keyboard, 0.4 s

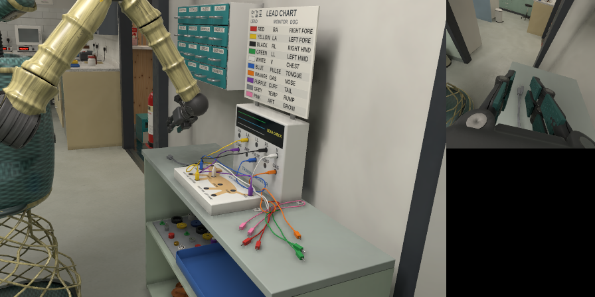R -183 396 1614, -43 54 72, 88 6 47, 32. Base. Camera 1328, 1 29 96, 100 -4 0

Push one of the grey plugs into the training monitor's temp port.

> a28 f69 w45 q8 l4 z23
